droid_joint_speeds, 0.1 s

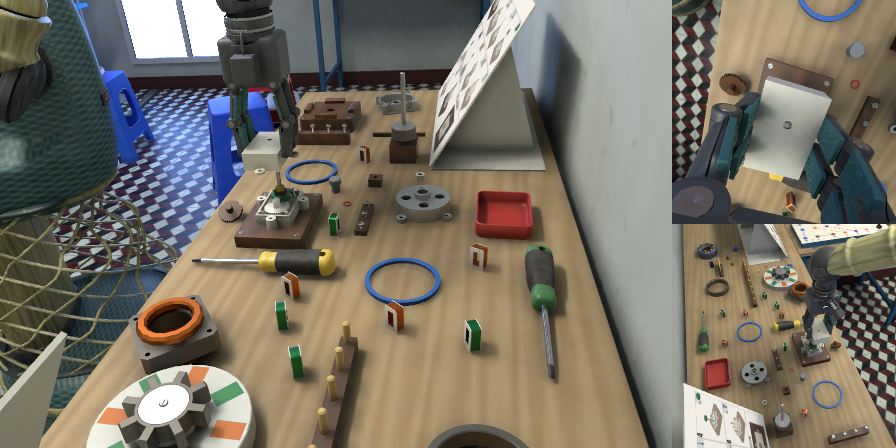R joints 148 -3 -50 109 32 -56 46, 560 -587 132, 0 0 -100, 94 -35 0, 51. Torso joints 412. Camera 562 -1341 423, 10 86 -51, 98 -16 -8

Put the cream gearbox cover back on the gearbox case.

[-0.10, 0.11, 0.03, -0.03, 0.04, 0.11, -0.05, 0.59, -0.009]
